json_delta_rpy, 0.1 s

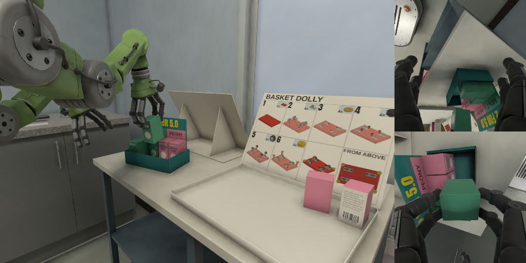R 464 104 178, 20 6 -98, -95 -25 -21, 51, tips 18 -34 146, 18 34 146, -18 34 146, -18 -34 146. L 337 301 115, 33 -17 -93, 82 55 19, 126, tips 19 74 147, 18 -74 146, -18 -74 146, -18 74 147. Base. Camera 51 -587 320, 66 72 -23, 73 -68 -1

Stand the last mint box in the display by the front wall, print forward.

{"right": {"position": {"x": -3.0, "y": 8.2, "z": -0.3}, "rotation": {"roll": -0.1, "pitch": 0.0, "yaw": 1.0}, "grip": 0.29}}
